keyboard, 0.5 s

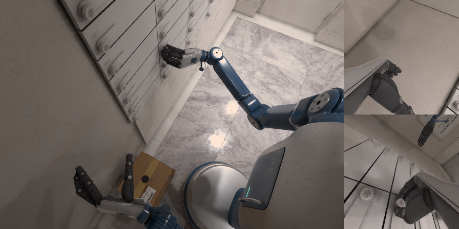R -24 794 727, -87 0 49, -47 -27 -84, 24, tips 21 42 176, 30 86 178, 5 87 177, -17 83 173, -39 86 155. L -218 634 85, -38 6 92, 87 37 33, 136, tips 21 15 175, 30 -148 177, 6 -149 178, -18 -150 173, -40 -147 146. Camera 1823, 1 92 40, 100 -1 0

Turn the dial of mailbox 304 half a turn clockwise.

R> a1 s1 k10 j5 x15 thumb 1 9 -4 index 0 -5 -2 middle 1 -1 0 ring 0 -1 0
